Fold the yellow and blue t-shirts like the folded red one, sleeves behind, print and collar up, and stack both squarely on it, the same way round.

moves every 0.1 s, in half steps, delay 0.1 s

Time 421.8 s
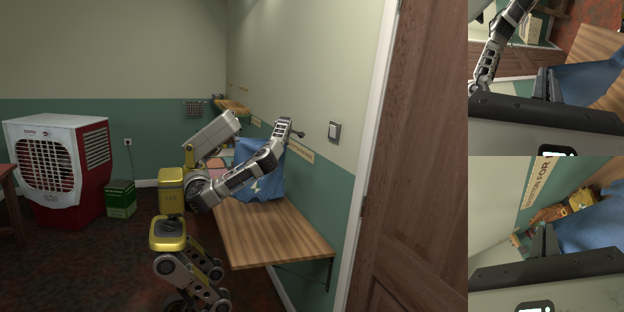C518 R572598614523557579485582445003e532592509 L507598601524547415487588545003e472631683

hold
hold
hold
hold
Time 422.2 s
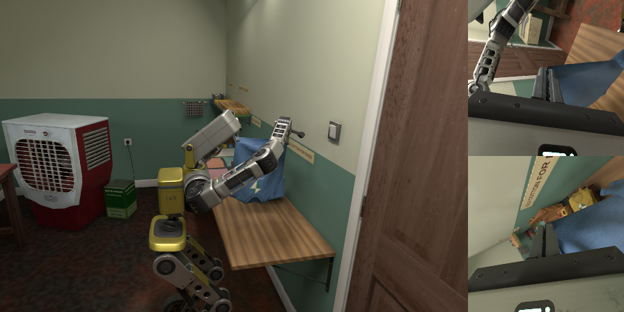C518 R572598614523557579485582445003e532592509 L507598601524547415487588545003e472631683

hold
hold
hold
hold
R499500511 L498502512
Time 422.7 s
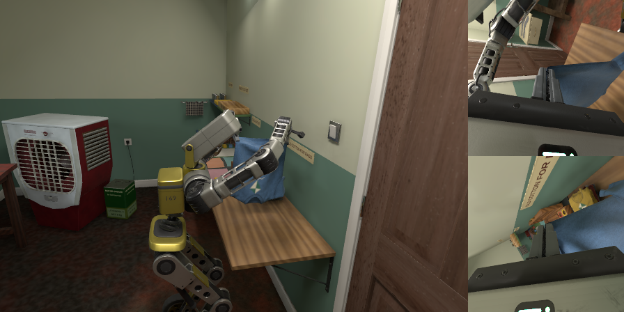C518 R572598614523557579485582445003e532592509 L507598601524547415487588545003e472631683

R497502523 L494504524
R495510536 L493510535
R496518538 L492516537502502501500
R498534530 L493532530504502502500
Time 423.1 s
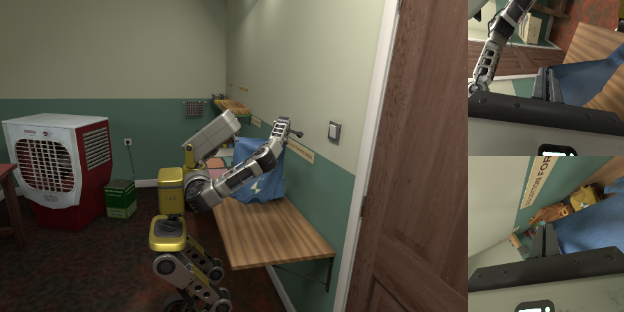C518 R571599620523557579485582445003e532592513 L506600606524547415488588545003e467632684

R498546517 L495548518506502501500
R500552500 L500554500508500502500
R504550484502498501500 L504550484508500502500
R509546464502494501500 L507546465508500502500
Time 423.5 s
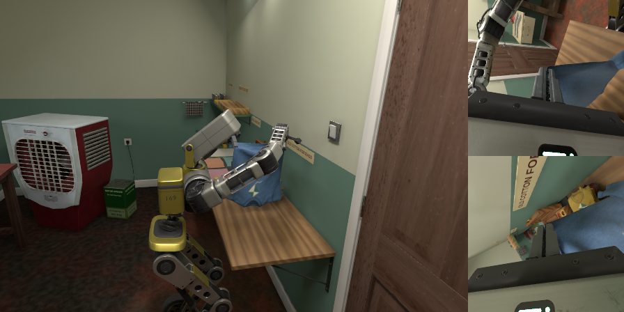C518 R571609622523557579485582445003e533595514 L505609609522551417487586549003e458635686

R511542449502494501500 L510542451508500502500
R512538443502494501500 L512538446508500502500
R511540445500494500500 L512538446508500502500
R511538449503494499500 L511538447510500503500
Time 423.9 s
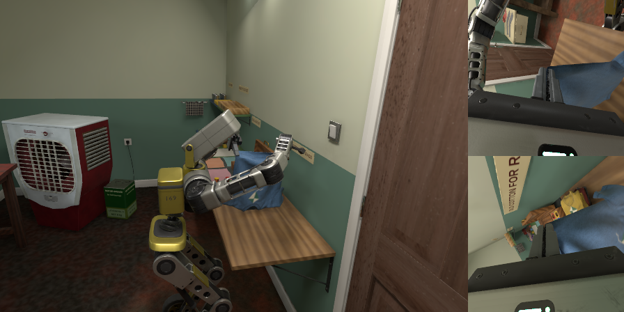C518 R573618612519556581487583446003e537600503 L507618598521556420486583554003e463637685

R511538449503494499500 L511536449510500503500
R511538449502494501500 L508536450510500503500
R511536449502494501500 L510536451508500502500
R512536450503494499500 L510536451508500502500
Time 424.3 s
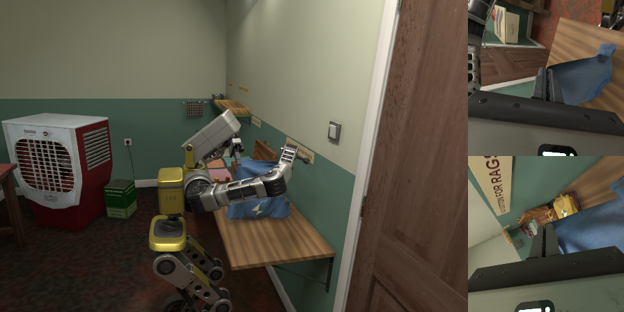C518 R575626601516554582490584447003e539608491 L510627587520562424484578560003e475637682

R512536450503494499500 L511536449510498503500
R510538451503494499500 L510538451510498503500
R509540453503494499500 L509540453508500502500
R510542455502496501500 L510540455508500502500
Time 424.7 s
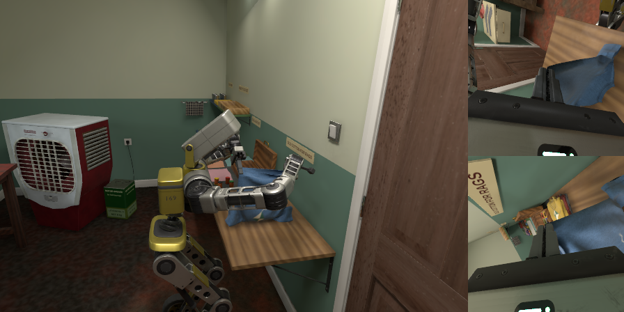C518 R578636589512552584493585448003e538618479 L512636575519568429482573566003e489636674

R510542454502496501500 L510540454508500502500
R510542454503496499500 L508542454508500502500
R510542455504496500500 L510542455508500502500
R509542457504496500500 L510542455508500502500
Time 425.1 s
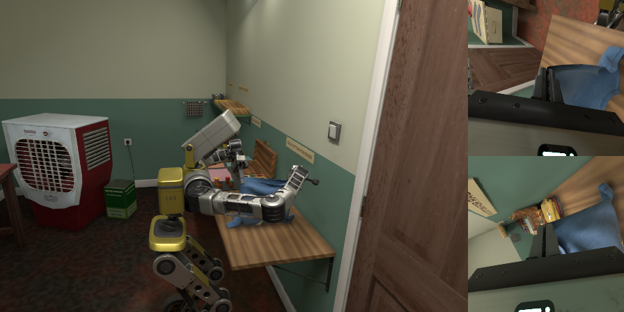C518 R580643580510551586494586449003e537624473 L514644566518572433481569570003e497637668

R509542457 L508540459508500502500
R505526473502498501500 L504524475
L502508492
R500500500
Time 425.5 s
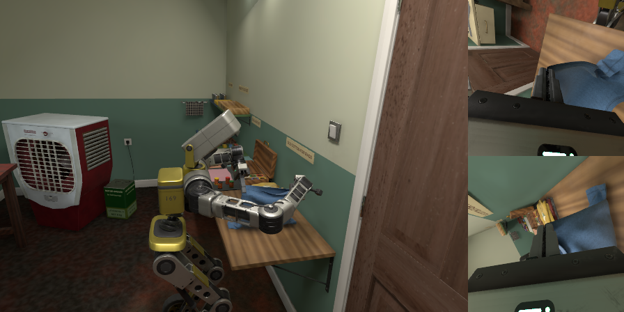C518 R581650573508549587495587451003e535631467 L515650559517575436481566573003e505638661

hold
hold
R505518482501498498500 L503518481504500500500
R508536463503496499500 L508536463508500502500
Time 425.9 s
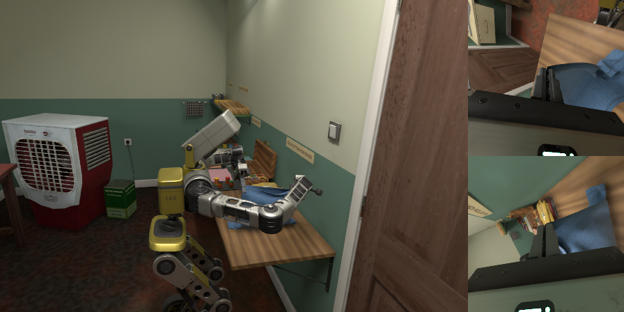C518 R581651573508549587495587451003e535631467 L516651559517575436481566573003e504638661

R510546454 L510544454510500503500
R509546457504496500500 L509546457508500502500
R509544457 L508546459508500502500
R510544455503496499500 L509544457508498502500
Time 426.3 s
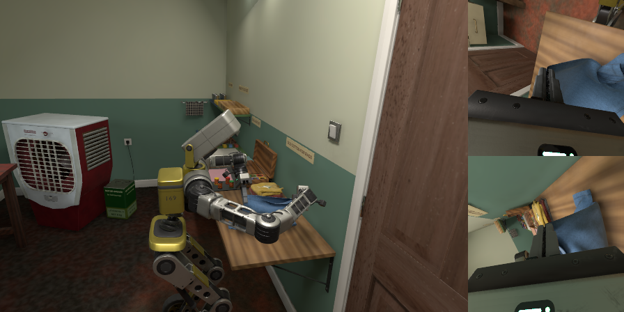C518 R583662562506547588497588453003e531639461 L518662549515580442480560577003e513640649

R510544455503496499500 L510544455508498502500
R509546457504496500500 L510544455508500502500
R509544457 L509544457508500502500
R510544455504498500500 L509542457508500502500
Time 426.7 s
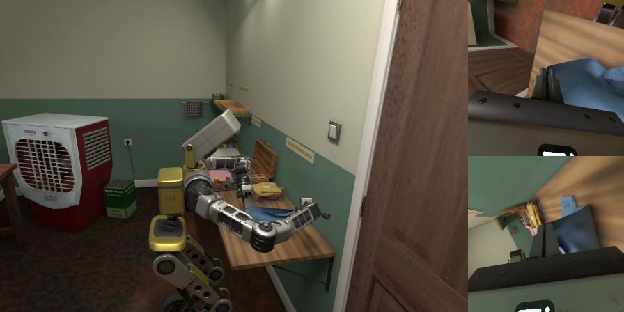C518 R585670554503545589498589455003e528643459 L519670540514583447478555580003e516642640

R510544455 L509542457510500503500
R511546456504498500500 L510544455510500503500
R509544457504496500500 L509544457509500500500
R509544457 L509544457508500502500
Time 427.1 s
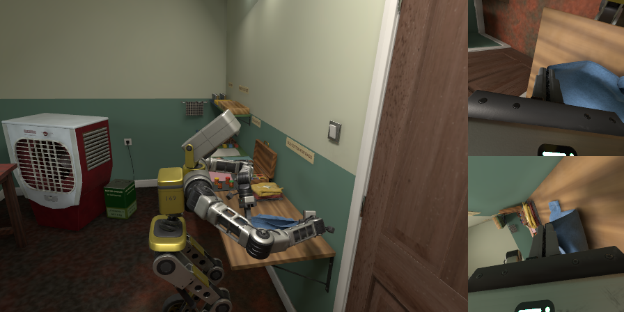C518 R587681543502542591499591458003e525650457 L522681529512588453478548585003e520645626

R509544457502498501500 L509544457508500502500
R509544457504498500500 L509544457508500502500
R509546457504496500500 L509544457508500502500
R509546457504498500500 L510544455508500502500
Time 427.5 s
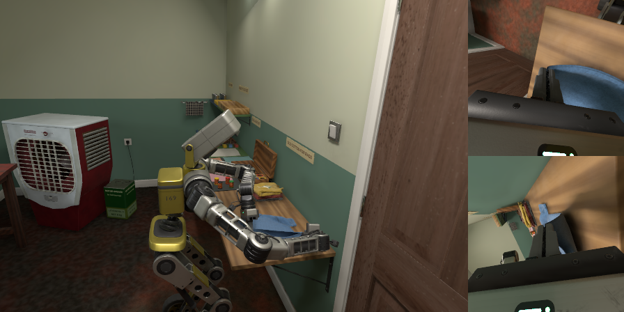C518 R589691533500540592500592460003e524654457 L524691520511591459477542588003e521648614

R510544458504498500500 L509544457508500502500
R509544457504498500500 L508544459508500502500
R508540463 L507538461508500502500
R508534468502498501500 L506532467506500501500
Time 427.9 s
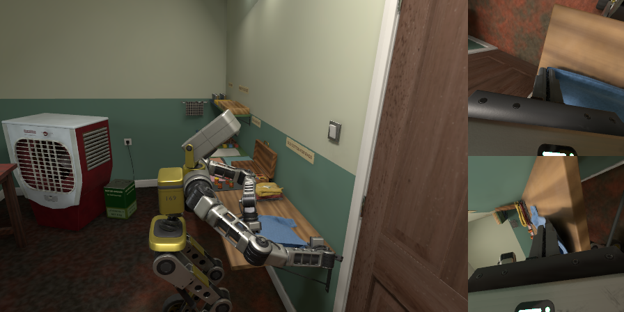C518 R591699525498537593500593463003e524658460 L525699512509593464476537590003e520650605

R505526478 L505524478504500500500
R503518486503498499500 L503518486
R502508492 L502508492
R500502496500500500500
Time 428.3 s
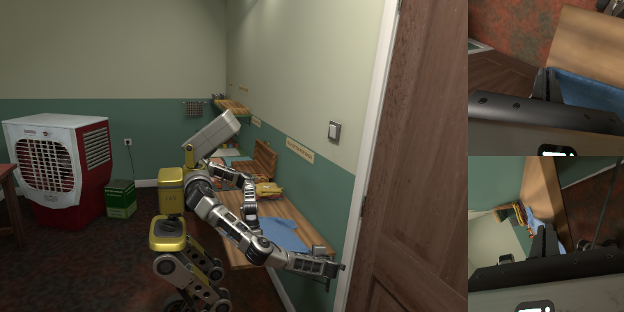C518 R592704521497535593501594465003e526661464 L526704507509594467476534591003e518652598

hold
hold
hold
L501500498500500500496
L501502498500500500506
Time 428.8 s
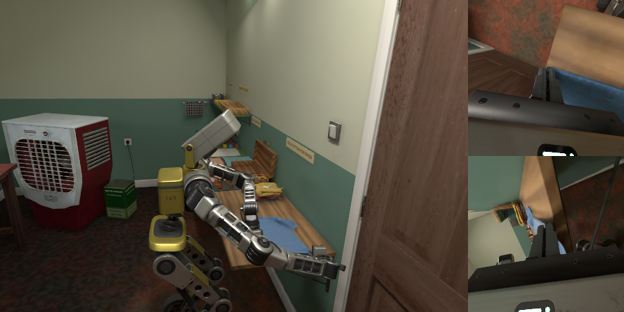C518 R592704521497536593501593464003e525660463 L526704507509594467476534591003e519652598

L499502497498500499500
L499502497496500500506
L500502496494498499500
L501502494492498498500
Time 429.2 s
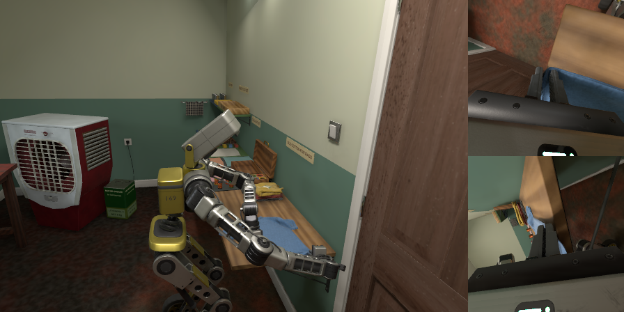C518 R592704521497536593501593464003e525660463 L526704507509593465476536590014e518652598

L502504488487500495500
L505504482482500495500
L506504476479500496500
L507504474480500494500
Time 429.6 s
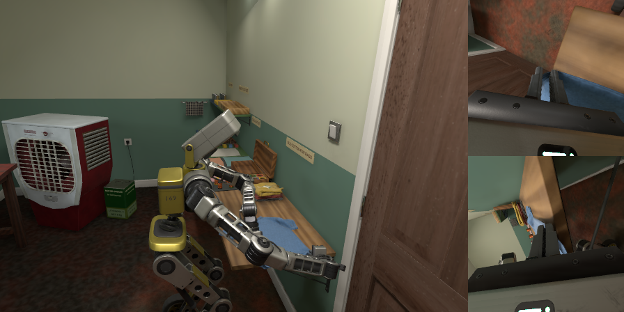C518 R592704521497536593501593464003e525660463 L527705504512589455477546585014e518655600

L507502479480500494500
L506498485482500495503
L504484493488498496500
L504468500494498499500e507486508
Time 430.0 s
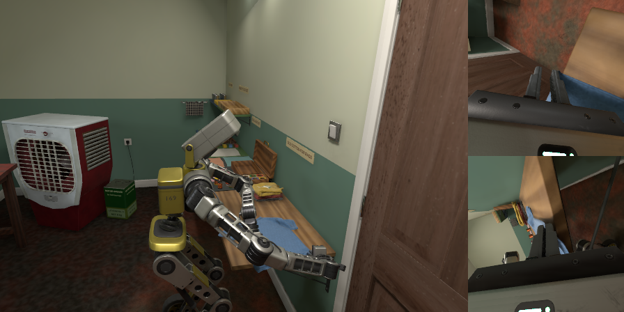C518 R592704521497536593501593464003e525660463 L528704499516581443479559578017e517659603

L507456504496498498500e511476510
L510448507496498498504e511474510
L512448508499500497500
L512456511502506496500
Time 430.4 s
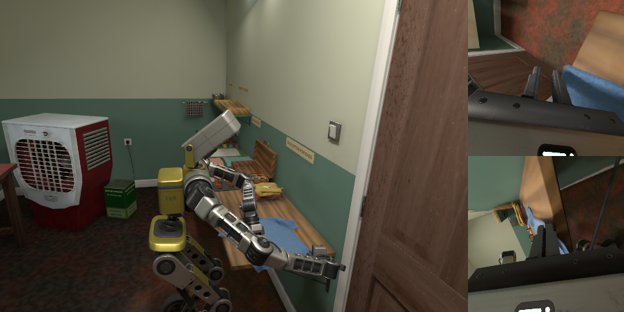C518 R592704521497536593501593464003e525660463 L530695500517579442478561576021e519655604

L515460519506516492500
L520464531509526487503
L526466541510530485500
L532466548512530486500
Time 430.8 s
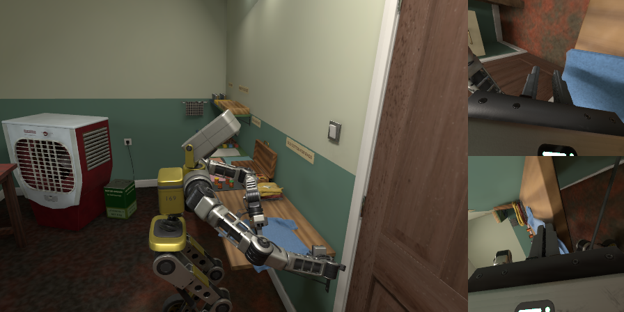C518 R592704521497536593501593464003e525660463 L534686507515581444497557582024e521647609

L536468557512530486500
L539470563512530486504
L542472567512530486500
L543476569512530486500
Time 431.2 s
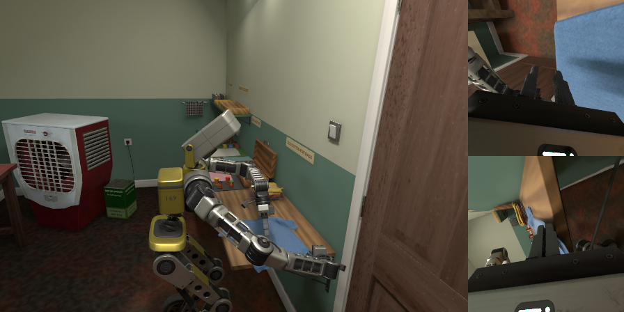C518 R592704521497536593501593464003e525660463 L543679520512585448521549585028e522641619

L545480570512530486500
L545486570512530486500
L544492568510530485500
L542498567511532483503
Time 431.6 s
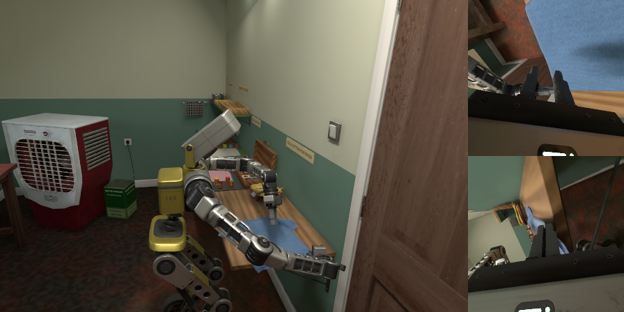C518 R592704521497536593501593464003e525660463 L552676535510588453545538581028e521637628

L541502569509532482500
L543504569508534484500
L547508574508534484500
L548510577508534484500
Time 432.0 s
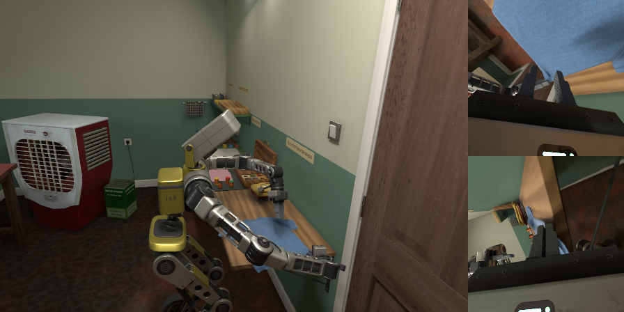C518 R592704521497536593501593464003e525660463 L560676548510589456565528571031e519637634

L547512578506534483500
L546512576506534483500
L546514573506534483500
L542516567506534483500
